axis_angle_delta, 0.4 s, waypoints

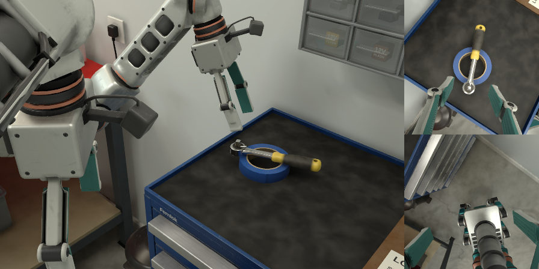R 417 41 220, 0 0 -100, 0 -100 0, 144. L 660 464 127, 34 -15 -93, -40 -91 0, 70. Camera 544 -337 603, 4 83 -55, 100 -4 0

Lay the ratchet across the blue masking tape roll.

done
